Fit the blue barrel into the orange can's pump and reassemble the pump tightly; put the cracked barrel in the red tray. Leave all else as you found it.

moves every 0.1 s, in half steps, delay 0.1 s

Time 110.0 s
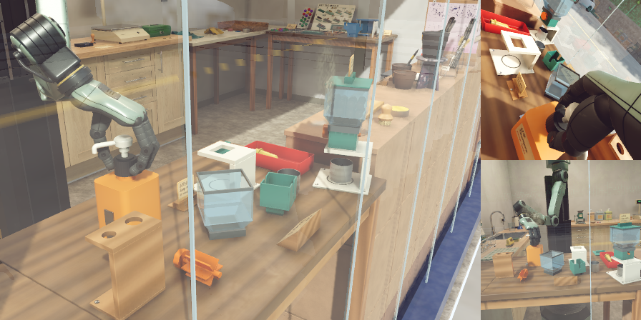C522 R448586458500600501600500497036t520529648i527584650m505583650r484579645e395562528

R503500499500582500500t501519496
R501500498500580500500
R501500498497576501500
R501500498497574501500
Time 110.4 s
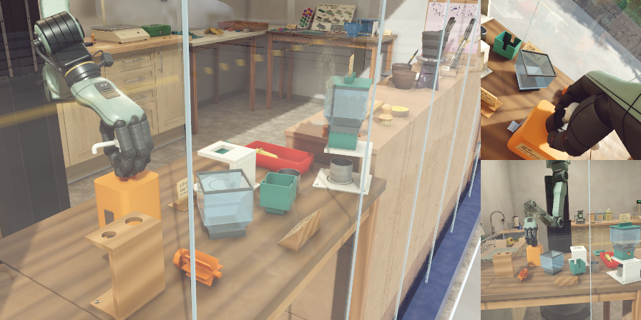C522 R448586458500600501580500440035t519528648i528583650m505583650r484578645e393567542

R500500500500572500500
R501500498500570500500
R499500497499570502500
R498500499499570502500
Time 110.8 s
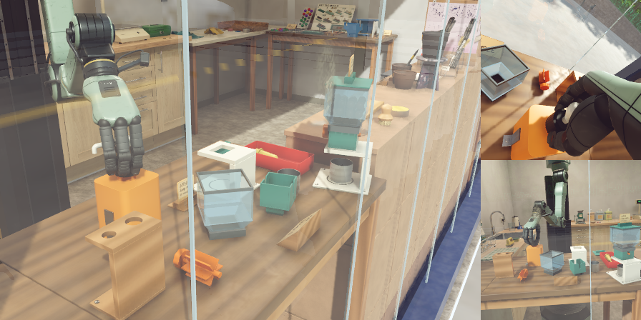C522 R448586458500600501537500407035t520528649i528583650m505583650r484578645e393568549

R498500499500572500500
R498500499500574500500
R498500499499578502500
R498500499499580502500
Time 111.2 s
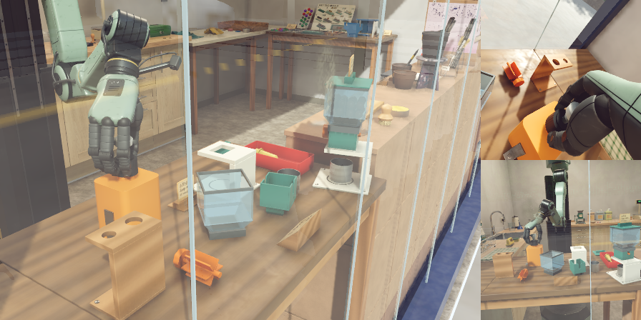C522 R448586458500600500482500402035t520529649i528583650m505583650r484578645e398567548

R498500499500574500500
R498500499500560500500
R498500499502534501500
hold
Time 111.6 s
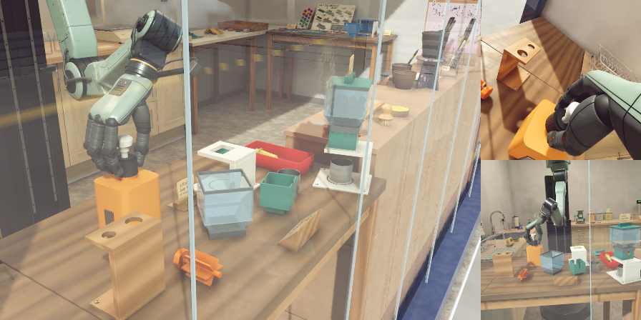C522 R448586457500600500437500423035t520529649i528583650m505583650r484578645e408564541

hold
Rt501513497i499492498m501495499
Rt500504500i500498500m500499500
R497500501500498500500t500499500i500501500m500501500
R497500501500492500500r500501500
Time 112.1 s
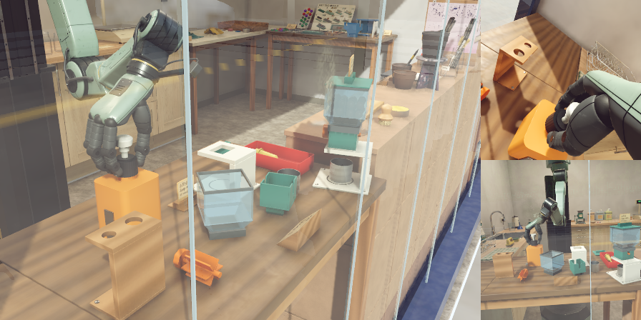C522 R448586457500600500436500423037t520527649i528584650m505583650r484578645e409563540

R499500502500472500500i500501500m500501500r500502500
R500500500500448500500t499500500i500501500m500501500
R499500502498432499500t499497500i500503500m500504500r500504500
R501500503498424499500t499493500i500506500m500507500r500509500
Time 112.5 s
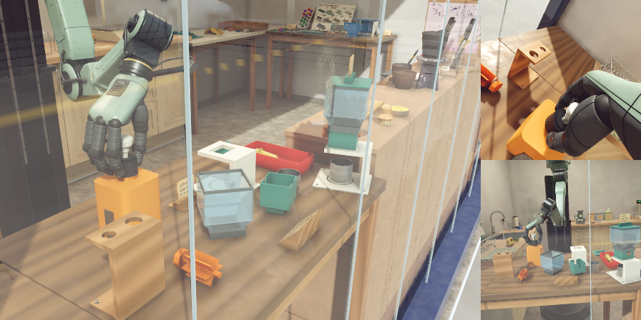C522 R448586457500600501459501409040t520526649i528586650m505585650r484580645e405565543

R499500502498422499500i499505500r500512500
R500498500498424499500t500497500
R500498500500426500500
R502500501500428500500
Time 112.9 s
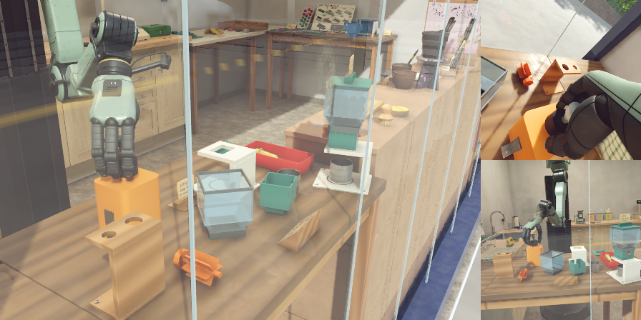C522 R448586458499600500516500401052t519520649i527591650m505591650r484591645e396568549

R499500502499430497500
R499500502499430497500
R499500502501428498500
R500500500501426498500
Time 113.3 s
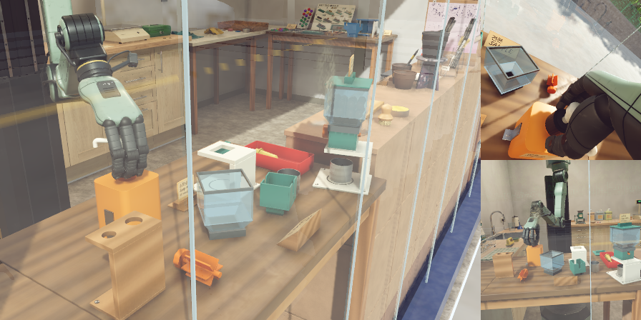C522 R448586458500600500564500424051t520521649i527591650m505591650r484592645e392568549

R498498499500424500500
R498500499502422501500
R498500499503418499500
R498500499503418499500
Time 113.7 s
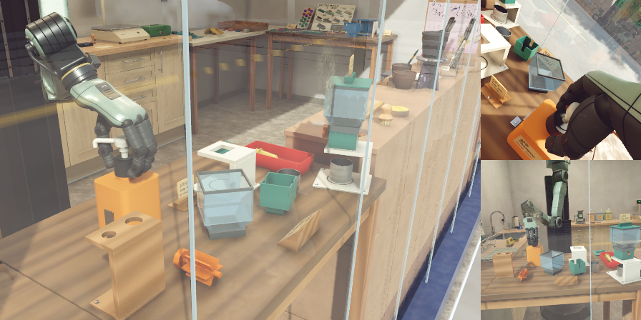C522 R448586458499600499596500472051t520521649i527591650m505591650r484592645e393565538

R498498499502424501500
R500498500502436501500
R500498500501462498500
hold
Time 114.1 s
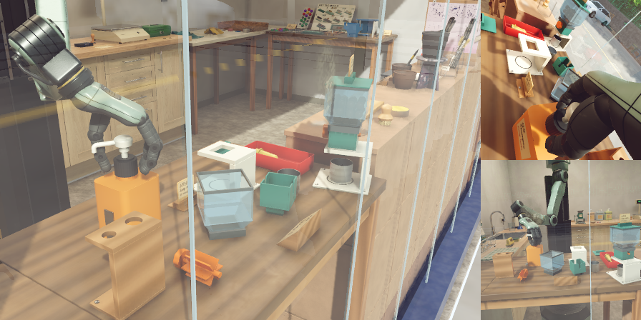C522 R448586458500600500597500524051t520521649i527591650m505591650r484592645e396560524

hold
hold
hold
Rt500506500i500496500m501496500r500496500
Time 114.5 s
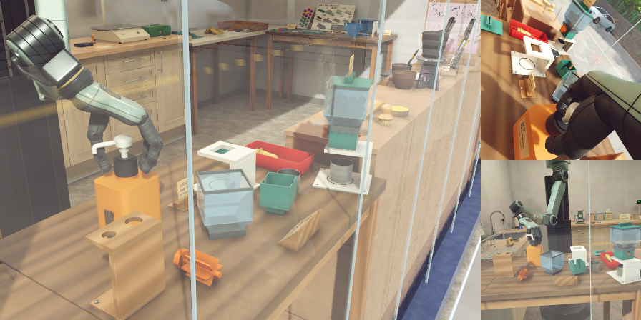C522 R447586458501600500597499526051t520521649i527591650m505591650r484592645e396559522

Rt500507500i500495500m501495500r500495500
R502500501501502503500i500495500m500495500r500495500
Rt500505500i500495500m500495500r500495500
Rt500499500i500495500m500495500r500495500
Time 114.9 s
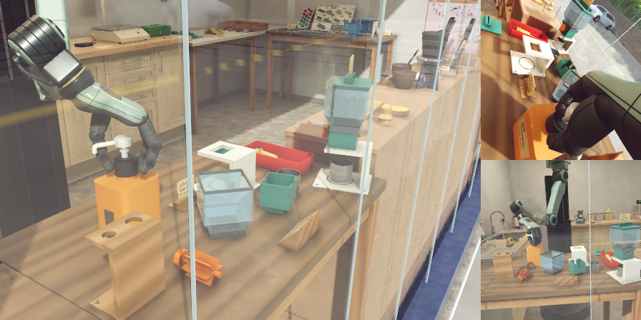C522 R448586458499600500597501525041t519526649i527586650m505586650r484587645e397559522

Ri500498500m500495500r500495500
R500500500500502500500t500504499i500498499m500499499r500494500
R497500501500506500500t501514498i500495499m500498499
R497500501498528499500t502521495i500491498m500497498
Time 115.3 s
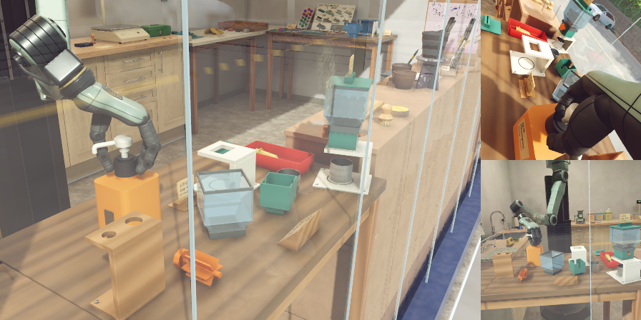C522 R448586458499600500597501524039t519526649i527584650m505583650r484580645e397559523

R500500500498554499500t502522495i499489498m500494498
R502500501500572500500i499487497m500493498
R503500502500580500500
R503500499498580499500
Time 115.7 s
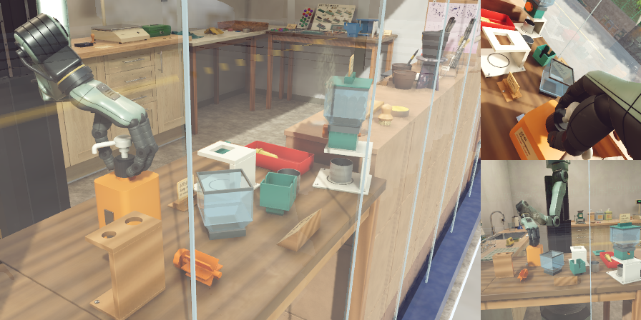C522 R448586458500600501598501481036t519529648i527584650m505584650r484579645e394563532

R503500499498578499500
R503500499500578500500
R501500498499574502500
R501500498499572502500
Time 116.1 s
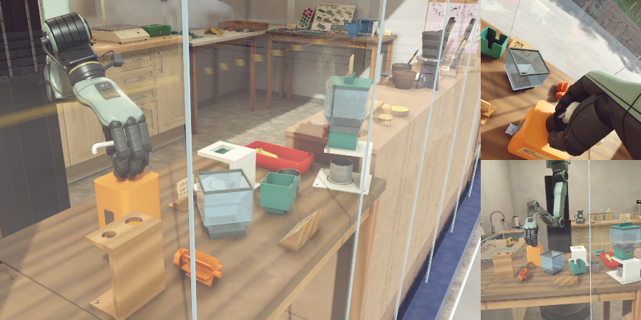C522 R448586458500600501575500434036t519529649i527584650m505584650r484579645e392567545

R501500498498572499500
R501500498498570499500
R499500497499570502500
R499500497501570503500
